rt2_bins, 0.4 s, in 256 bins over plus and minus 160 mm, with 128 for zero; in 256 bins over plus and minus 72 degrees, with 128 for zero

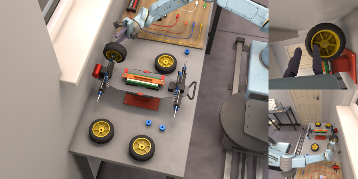R 808 186 156, 44 90 0, 0 0 -100, 29. Base. Camera 463 1164 1301, 15 -53 -83, -97 -25 -2

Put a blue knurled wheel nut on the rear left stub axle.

0 128 123 128 128 128 128 154 128 128 128
